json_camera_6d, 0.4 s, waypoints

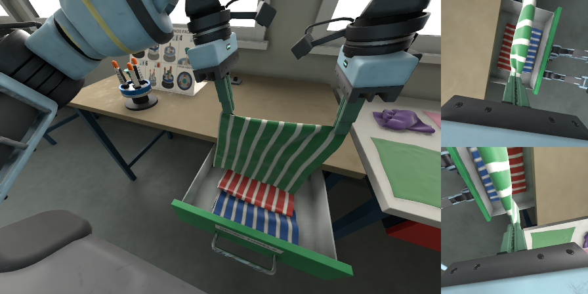R 223 -39 270, 20 74 64, 34 -67 66, 2. L 17 -89 321, 24 74 62, -34 67 -66, 2. Base. Head 20 45. Camera 1161, 0 -71 -71
{"right": {"position": [0.223, -0.039, 0.270], "rotation": [-0.919, -0.089, 0.384, 0.341, -0.668, 0.662], "gripper": 0.002}, "left": {"position": [0.017, -0.089, 0.321], "rotation": [0.908, 0.055, -0.416, -0.344, 0.666, -0.662], "gripper": 0.002}, "base": [0.000, 0.000, 0.000], "head": [0.348, 0.785]}

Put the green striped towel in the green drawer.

{"right": {"position": [0.218, 0.025, 0.315], "rotation": [-0.919, -0.091, 0.384, 0.342, -0.667, 0.661], "gripper": 0.003}, "left": {"position": [0.011, -0.024, 0.363], "rotation": [0.907, 0.056, -0.417, -0.345, 0.665, -0.662], "gripper": 0.003}, "base": [0.000, 0.000, 0.000], "head": [0.347, 0.785]}
